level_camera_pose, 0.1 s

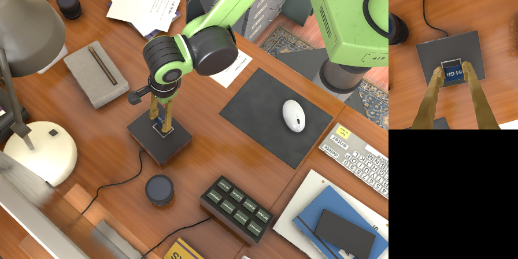R -86 896 390, -11 99 -10, -67 0 74, 35. Camera 987, 1 93 38, 100 -1 0
R479724347489599490433500574035

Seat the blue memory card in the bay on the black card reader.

R479726347489599490433500574030
